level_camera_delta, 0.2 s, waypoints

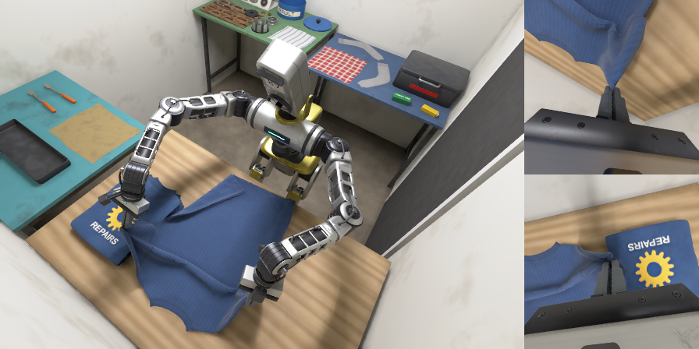R -382 880 425, -30 89 -35, -83 -6 56, 4. L 38 861 185, -24 93 -28, 95 17 -26, 3. Base. Camera 1841, 7 80 60, 100 -8 0

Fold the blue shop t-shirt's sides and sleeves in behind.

R509493496498500500501 L479488515500500502499 B500500500
